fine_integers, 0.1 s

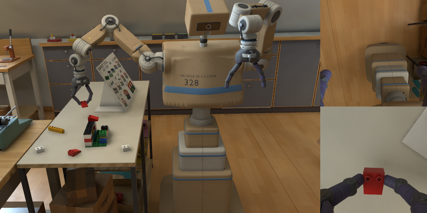R 40 -649 96, 0 -1 -100, -47 88 -1, 25, tips 0 -21 145, 0 21 146. L 388 129 292, 0 0 -100, 0 -100 0, 126, tips 0 75 146, 0 -74 147. Base. Camera 1529 -171 666, -93 -4 -38, -3 100 -3
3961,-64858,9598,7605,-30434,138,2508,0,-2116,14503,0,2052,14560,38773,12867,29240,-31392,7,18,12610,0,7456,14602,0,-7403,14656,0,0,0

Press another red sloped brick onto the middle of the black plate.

10234,-62526,14360,11907,-29061,-56,1050,0,133,13531,0,-1080,13026,38811,12891,29226,-31400,5,26,12610,0,7456,14602,0,-7403,14656,2,2,1
